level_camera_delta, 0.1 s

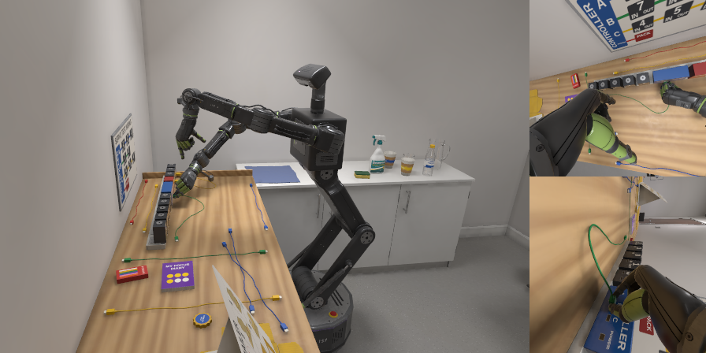R -403 727 1662, -73 64 -25, 30 -4 -95, 4, tips 14 31 125, 17 55 124, 6 45 62, -10 43 56, -22 42 51. L -292 456 1541, 38 87 30, 69 -49 54, 71, tips 15 12 123, 15 -105 124, 6 -44 75, -10 -40 67, -21 -39 60. Base. Camera 781, 1 35 94, 100 -3 0

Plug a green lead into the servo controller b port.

R499499498492510499496t501512497i502490496m500500500r500499500l501499500 L500500500500500500499t500500499i500498499m500500500r500500500l500500500 B500500500
